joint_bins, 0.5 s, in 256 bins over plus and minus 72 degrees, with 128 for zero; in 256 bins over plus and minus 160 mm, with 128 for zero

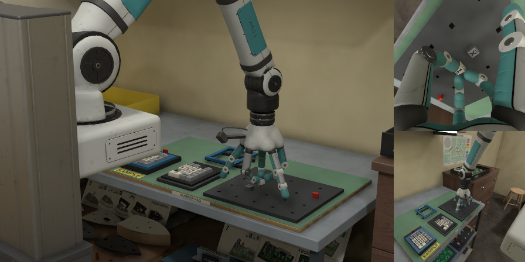R joints 8 41 112 0 26 -7, 534 -62 53, 0 0 -100, 100 -1 0, 15, tips 0 -15 133, 94 -30 143, 10 13 133, -9 13 133, -99 -32 140. Torso joints 743. Base. Camera -658 -990 640, 69 66 -29, 69 -72 0

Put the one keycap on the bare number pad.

103 122 138 128 124 226 1 128 128 128 128 128 128 128 128 128 128 128 128 128 128 128 128 128 128 128
